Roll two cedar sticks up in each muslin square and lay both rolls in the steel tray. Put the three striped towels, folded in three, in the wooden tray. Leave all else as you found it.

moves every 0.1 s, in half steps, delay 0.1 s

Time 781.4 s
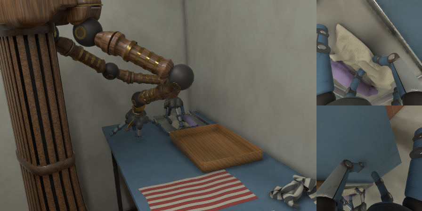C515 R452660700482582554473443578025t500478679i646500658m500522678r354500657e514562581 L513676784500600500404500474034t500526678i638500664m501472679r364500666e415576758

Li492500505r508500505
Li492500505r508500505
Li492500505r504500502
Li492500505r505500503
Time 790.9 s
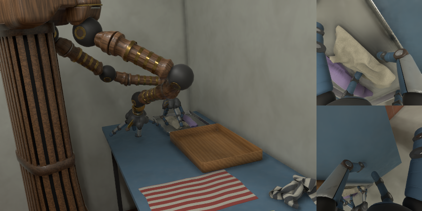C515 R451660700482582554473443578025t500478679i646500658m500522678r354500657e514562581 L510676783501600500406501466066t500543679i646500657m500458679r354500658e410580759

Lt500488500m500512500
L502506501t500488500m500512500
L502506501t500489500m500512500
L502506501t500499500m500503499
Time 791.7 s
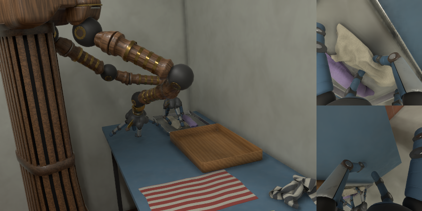C515 R452660700482582554473443578025t500478679i646500658m500522678r354500657e514562581 L512676784502600500406502466033t500526678i639500662m500474678r362500664e413578758

Li492500506r508500506
Li492500505r508500506
Li492500505r508500505
Li492500505r508500505
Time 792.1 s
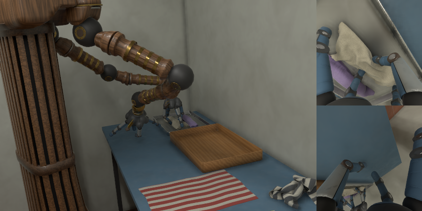C515 R452660701482582554473443578025t500478679i646500658m500522678r354500657e514562581 L512676784502600501406502466032t500526677i631500668m500474678r370500670e412578758

Lr506500504
Li494500504r507500504
Li494500504r504500502
Li494500504
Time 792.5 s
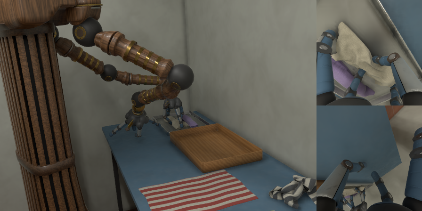C515 R452660700482582554473443578025t500478679i646500658m500522678r354500657e514562581 L512676784503600501406503466032t500526678i624500673m500474678r378500675e412578758

Li493500504r502500501
Li494500503r503500501
hold
Lr502500501
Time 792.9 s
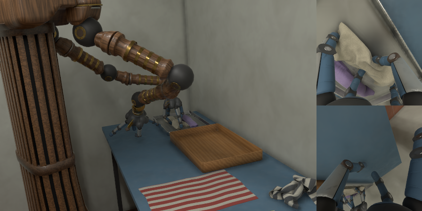C515 R451660700482582554473443578025t500478679i646500658m500522678r354500657e514562581 L512676784502600501406502466033t500526678i616500677m500474678r381500676e412578758

Lr503500501
hold
hold
hold
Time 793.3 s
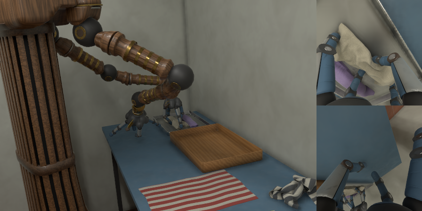C515 R452660700482582554473443578025t500478679i646500658m500522678r354500657e514562581 L512676784503600501406503466033t500526678i616500677m500473678r384500677e412579759

hold
hold
hold
Lm500516493
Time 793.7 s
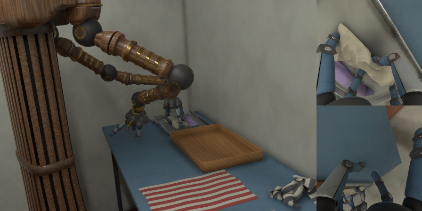C515 R451660700482582554473443578025t500478679i646500658m500522678r354500657e514562581 L512676784503600501406503466031t500525677i616500677m500474678r384500677e412578758

hold
hold
hold
hold
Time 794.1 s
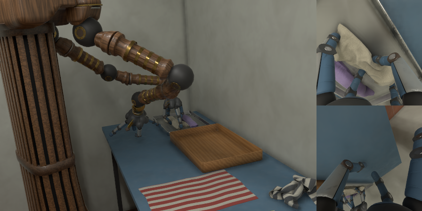C515 R451660700482582554473443578025t500478679i646500658m500522678r354500657e514562581 L512676784503600501406503466032t500526678i616500677m500474679r384500677e412578758

hold
hold
hold
hold
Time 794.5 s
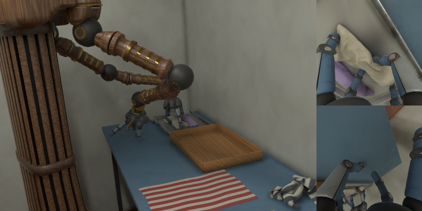C515 R452660700482582554473443578025t500478679i646500658m500522678r354500657e514562581 L512676784502600501406502466033t500526678i616500677m500474679r384500677e412578758

hold
hold
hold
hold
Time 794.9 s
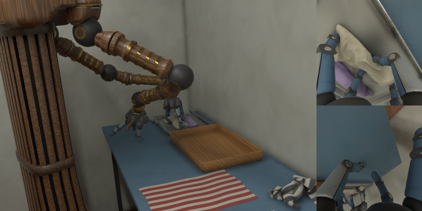C515 R452660700482582554473443578025t500478679i646500658m500522678r354500657e514562581 L512676784503600501406503466032t500526678i616500677m500474679r384500677e412578759

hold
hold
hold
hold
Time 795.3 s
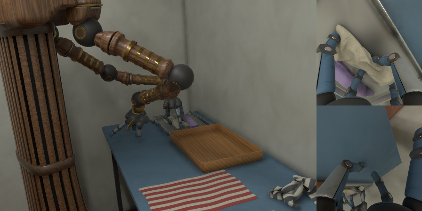C515 R452660700482582554473443578025t500478679i646500658m500522678r354500657e514562581 L512676784503600501406503466033t500526678i616500677m500474679r384500677e412579759

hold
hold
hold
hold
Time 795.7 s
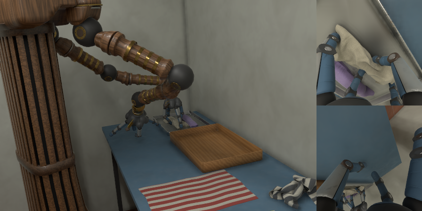C515 R451660700482582554473443578025t500478679i646500658m500522678r354500657e514562581 L512676784503600501406503466033t500526678i616500677m500474679r384500677e412579759

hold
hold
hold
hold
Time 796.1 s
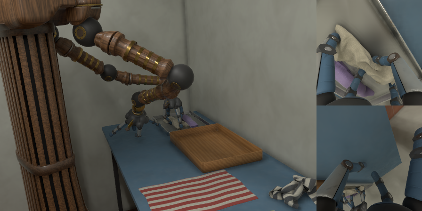C515 R451660700482582554473443578025t500478679i646500658m500522678r354500657e514562581 L512676784503600501406503466033t500526678i616500677m500474679r384500677e412578759

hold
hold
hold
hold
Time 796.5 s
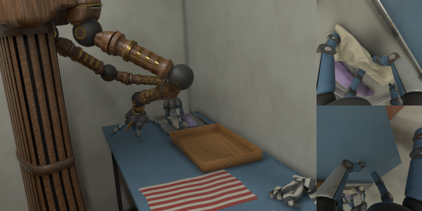C515 R451660700482582554473443578025t500478679i646500658m500522678r354500657e514562581 L512676784503600501406503466033t500526678i616500677m500474679r384500677e412579759

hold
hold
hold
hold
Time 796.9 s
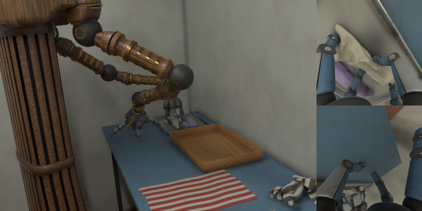C515 R452660700482582554473443578025t500478679i646500658m500522678r354500657e514562581 L512676784503600501406503466033t500526678i616500677m501474679r384500677e412579759

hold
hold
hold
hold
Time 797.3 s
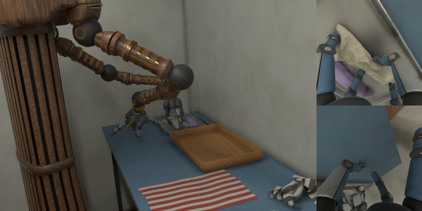C515 R452660700482582554473443578025t500478679i646500658m500522678r354500657e514562581 L512676784503600501406503466033t500526678i616500677m501474679r384500677e412578759

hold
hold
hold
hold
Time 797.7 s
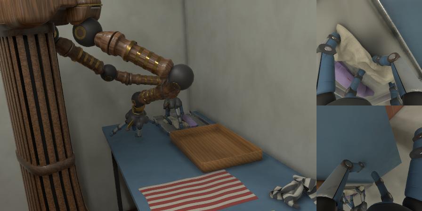C515 R451660700482582554473443578025t500478679i646500658m500522678r354500657e514562581 L512676784503600501406503466033t500526678i616500677m501474679r384500677e412578759

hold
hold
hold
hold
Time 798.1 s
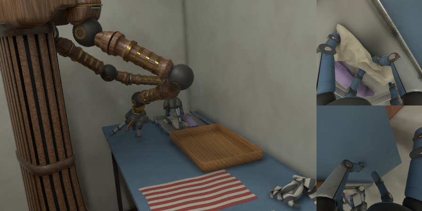C515 R452660700482582554473443578025t500478679i646500658m500522678r354500657e514562581 L512676784503600501406503466032t500526678i616500677m500474679r384500677e412579759

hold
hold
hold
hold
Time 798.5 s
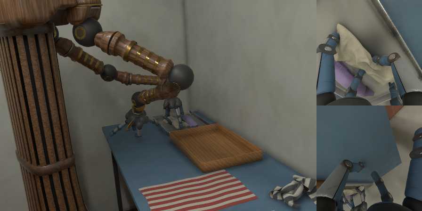C515 R451660700482582554473443578025t500478679i646500658m500522678r354500657e514562581 L512676784503600501406503466033t500526678i616500677m500474679r384500677e412579759

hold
L494494498
L493484499500500503500
L493478499
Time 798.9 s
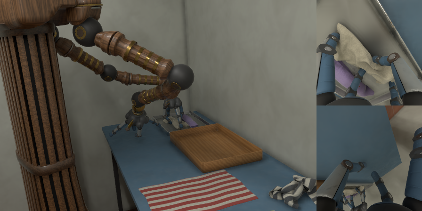C515 R452660701482582554473443578025t500478679i646500658m500522678r354500657e514562581 L512675784501600501406502466031t500526678i616500677m500475678r384500677e412578759

L494474498499502502500
L493476499t500494498m500509496
L496476499499502502500t500499500i502500499m500501499r498500499
L494484498t500500501i503500499m500500501r497500499
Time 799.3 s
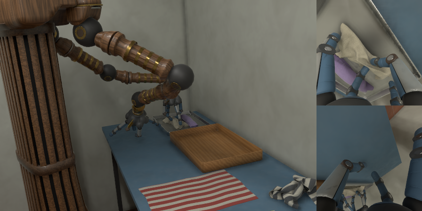C515 R452660701482582554473443578025t500478679i646500658m500522678r354500657e514562581 L511670784500600500405500467011t500518675i616500677m500487673r384500677e410578761

Lt500498500m500502500
Lt500497499i500501500m500504499r499500500
Lt500497499i498500501m500504498r502500501
L497498500m500503499
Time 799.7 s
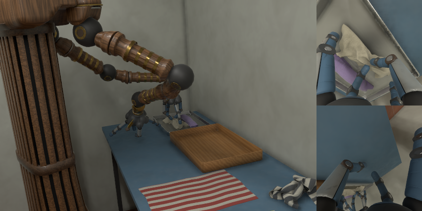C515 R452660701482582554473443578025t500478679i646500658m500522678r354500657e514562581 L511669783500600500405500468005t500515674i618500676m500491672r382500676e410578761

Lt500499500i498500501m500500501r502500501
Lt500501501m500498502r502500500
Lm500497502
Lt500502502m500496502r499500500
Lt500503502i504500498m500495503r495500498
Lt500503502i508500496m500495503r491500496
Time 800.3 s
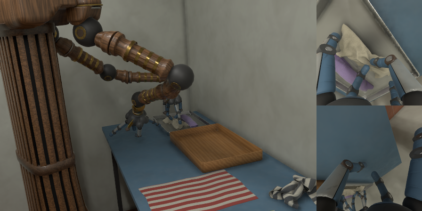C515 R452660701482582554473443578025t500478679i646500658m500522678r354500657e514562581 L511669783500600500405500468012t500518677i618500676m500486676r381500676e410578761

Li512500494r489500494
Lt500504502i525500483m500493503r476500484
Lr478500484
Lt500502501i513500490
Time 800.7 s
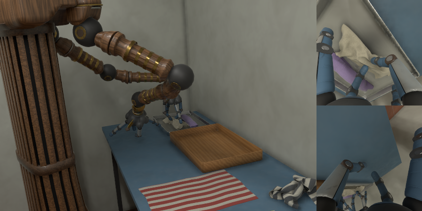C515 R452660701482582554473443578025t500478679i646500658m500522678r354500657e514562581 L511669783500600500405500468022t500521678i640500663m500480678r360500662e410578761

Li506500495r494500495
hold
hold
hold
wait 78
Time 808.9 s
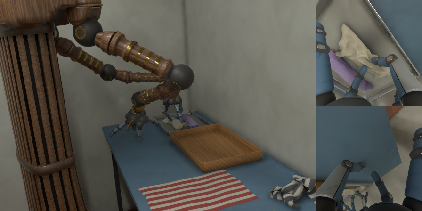C515 R452660701482582554473443578025t500478679i646500658m500522678r354500657e514562581 L511669783500600500405500468024t500522679i646500657m500478679r354500657e410578761

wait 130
Lt500501500m500499500
L496498499500498500500t500506500m500493500
L497496497500496500500t500512500m500488500
L497496497500496500500t500516500m500484500
L496496499500496500500t500516500m500483500
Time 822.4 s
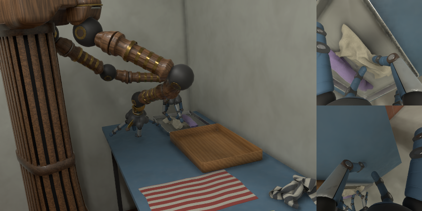C515 R452660701482582554473443578025t500478679i646500658m500522678r354500657e514562581 L511669783500600500406500466041t500531679i646500657m500470679r354500657e411578761

L496496499500496500500t500510500
L496498499500496500500m500494500
L497498497500496500500
L497496497
